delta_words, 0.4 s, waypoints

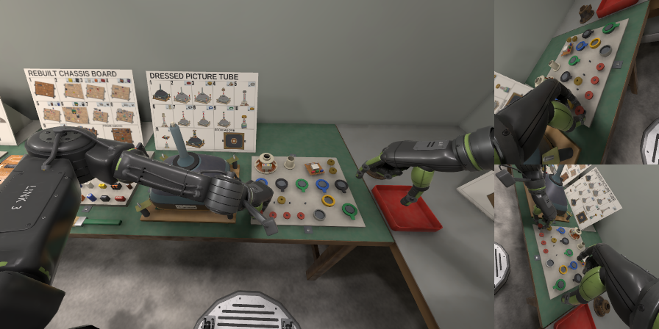R 295 329 240, 0 100 1, -69 -1 73, 56, tips 15 -2 124, 16 95 125, 6 43 75, -10 40 66, -21 39 60. L 36 495 270, 0 100 1, -67 0 -75, 7, tips 15 -30 124, 16 -60 126, 6 -44 70, -9 -40 62, -20 -39 56. Base. Head 2 47. Camera 524, 0 73 68, 100 0 0

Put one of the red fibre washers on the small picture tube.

R right 0 close 28t500520500i500479500m500500500r500500500l500500500 L left 28 up 68 near 3 cw 2 close 7t502487497i501510497m500500496r500500497l500500498 B500500500
